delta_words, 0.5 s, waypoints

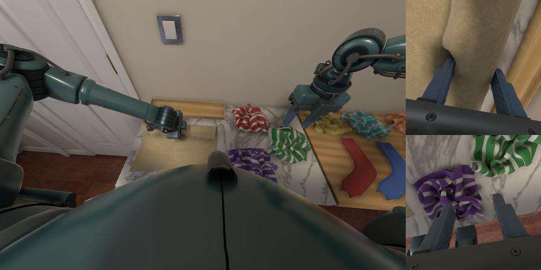R 293 325 278, 0 100 -1, 99 0 -10, 49. L -106 495 388, 5 87 48, 6 -48 87, 47. Base. Head 6 54. Camera 1376, 0 81 58, 100 0 0

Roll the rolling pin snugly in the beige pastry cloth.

R right 0 L right 3 down 7 away 20 tipnear 3 close 5 B500500500 E500500
